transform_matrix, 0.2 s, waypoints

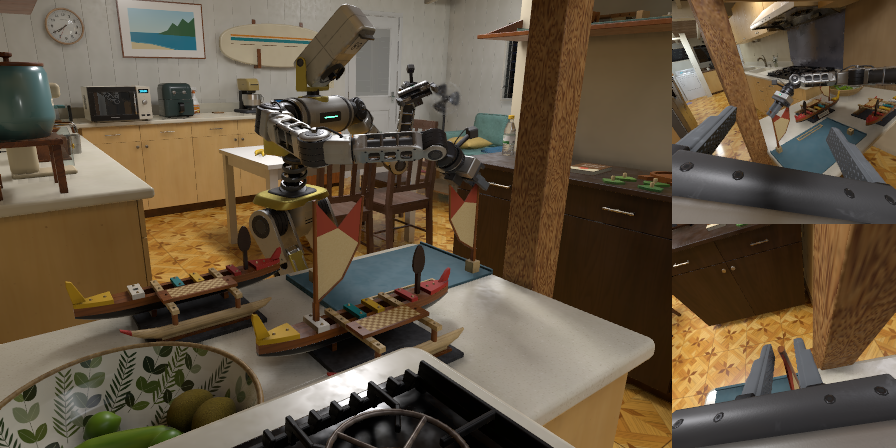R 642 -72 1002, 31 77 -56, 93 -38 1, 25. L 311 238 1211, 57 -82 -7, -77 -50 -38, 110. Base. Camera 1042 -1322 1276, -54 79 -29, 82 57 0
right matrix: 0.206 0.927 0.315 0.642 0.522 -0.376 0.765 -0.072 0.827 0.007 -0.561 1.002; gripper: 0.025
left matrix: -0.280 -0.775 0.567 0.311 -0.272 -0.503 -0.821 0.238 0.921 -0.384 -0.070 1.211; gripper: 0.110
base: 0.000 0.000 0.000

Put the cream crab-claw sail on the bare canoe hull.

right matrix: 0.210 0.928 0.308 0.642 0.519 -0.372 0.769 -0.072 0.828 -0.001 -0.560 1.001; gripper: 0.000
